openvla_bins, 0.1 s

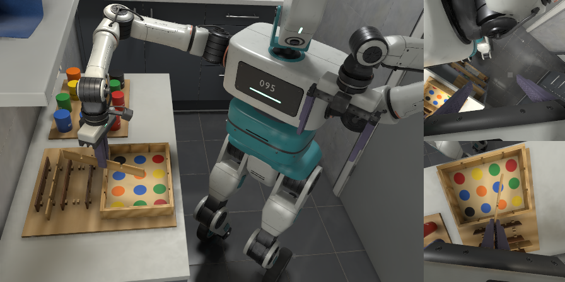R -319 62 1065, -9 73 68, -23 65 -73, 4. L 280 2 883, -10 72 68, 80 46 -38, 128. Base. Camera 911, 9 -72 -68

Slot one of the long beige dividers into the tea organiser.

135 128 130 130 109 110 0 128 128 128 128 128 128 255 128 128 128
